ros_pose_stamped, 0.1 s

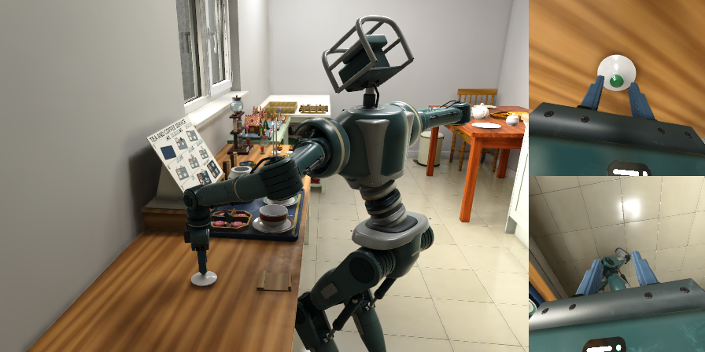R 240 -421 873, 0 0 -100, -71 -71 0, 49. L 184 559 801, 0 0 -100, -82 57 0, 42. Base. Camera -688 1079 1411, 71 -62 -33, -66 -75 -2
right_pose: {position: {x: 0.2398, y: -0.4212, z: 0.8730}, orientation: {x: 0.923, y: -0.384, z: 0.001, w: 0.002}}
right_gripper: {position: 0.0494}
left_pose: {position: {x: 0.1842, y: 0.5586, z: 0.8013}, orientation: {x: 0.463, y: -0.887, z: 0.001, w: 0.001}}
left_gripper: {position: 0.0418}
base: {forward: 0.0000, left: 0.0000, turn_left: 0.000}

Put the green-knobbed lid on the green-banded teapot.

left_pose: {position: {x: 0.1842, y: 0.5583, z: 0.7888}, orientation: {x: 0.463, y: -0.886, z: 0.001, w: 0.000}}
base: {forward: 0.0000, left: 0.0001, turn_left: 0.000}
